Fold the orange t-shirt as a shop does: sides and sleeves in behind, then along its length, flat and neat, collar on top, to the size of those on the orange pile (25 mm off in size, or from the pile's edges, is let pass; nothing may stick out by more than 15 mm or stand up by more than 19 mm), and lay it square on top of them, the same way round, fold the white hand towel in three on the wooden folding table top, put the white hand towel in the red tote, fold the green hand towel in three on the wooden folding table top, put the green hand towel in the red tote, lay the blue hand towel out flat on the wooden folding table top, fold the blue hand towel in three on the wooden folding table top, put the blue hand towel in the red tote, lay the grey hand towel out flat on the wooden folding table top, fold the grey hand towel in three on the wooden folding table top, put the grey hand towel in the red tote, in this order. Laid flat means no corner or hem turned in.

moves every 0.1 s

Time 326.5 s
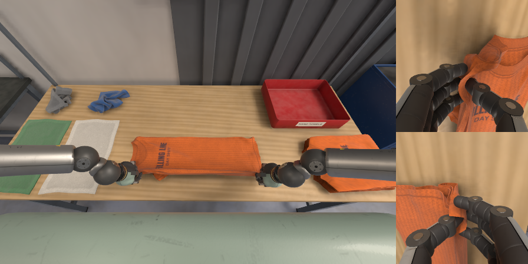C558 R573680305500595530499530405000t500493645i523499644m500512648r477499644e636566271 L428680308499595530500470595002t500513645i523498645m500494648r477500647e365566275 E500557

hold
hold
hold
hold
L500499499
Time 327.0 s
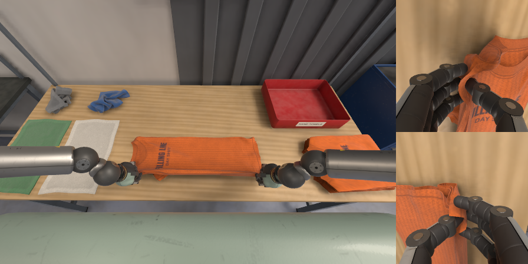C558 R573680305500595530499530405000t500493645i523499644m500512648r477499644e637566270 L428680308499595530500470595002t500513645i523498645m500494648r477500647e364566274 E500557

hold
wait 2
R501501498 L500500498
R501502497 L500502496
R501504496 L500504494501500499500
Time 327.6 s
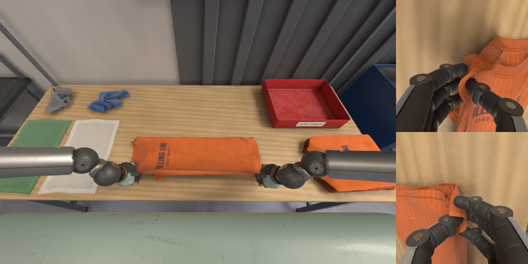C558 R573680305500595530499530405000t500493645i523499644m500512648r477499644e637567270 L428680308499595530500470595002t500513645i523498645m500494648r477500647e364567274 E500557

R501504496501500499500 L500504494
R501505495 L500504493501500500500
R501505495501500500500 L500505493501500500500
R501505496 L500505492501500500500e497507491
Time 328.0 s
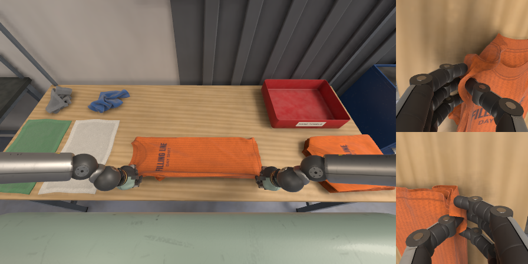C558 R573683303500595531499531405000t500493645i523499644m500512648r477499644e637568269 L428683305500595531500469595002t500513645i523498645m500494648r477500647e364568273 E500557

R501505496501500500500 L499505492501500500500e496507489
R500505495 L500505493
R501505495501500500500 L500504493501500500500
R501505495e502505493 L500504493502500500500
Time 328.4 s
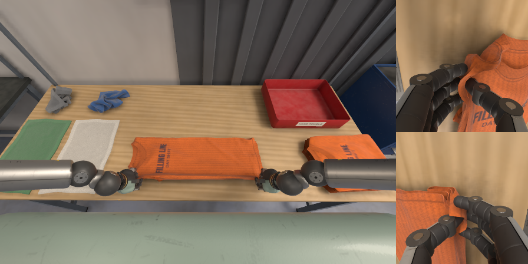C558 R573685302500595532500532405000t500493645i523499644m500512648r477499644e637569269 L428685303500595532500468595002t500513645i523498645m500494648r477500647e363570270 E500557

R501504495501500500500e503506490 L499504492
R500503494502500500500e501505493 L499504492
R500503494 L500504493
R500503495 L500503494501500500500
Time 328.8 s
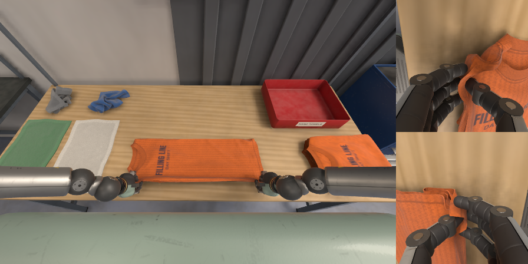C558 R573687300500594534500534406000t500493645i523499644m500512648r477499644e637572266 L428687300500594534500466594002t500513645i523498645m500494648r477500647e363572268 E500557

R500502497 L500502495e498504493
R500501498 Le498503494
L499500498
hold
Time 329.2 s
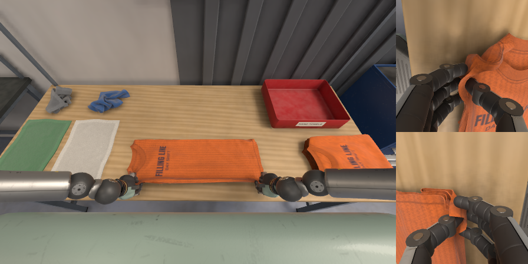C558 R573688299500594534500534406000t500493645i523499644m500512648r477499644e637572265 L428688299500594534501466594002t500513645i523498645m500494648r477500647e362573266 E500557

hold
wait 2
R500500497502500500500 L500499496502500500500
R500500495503500500500 L500499494503499500500
R500499494503500500500 L500500493503499500500
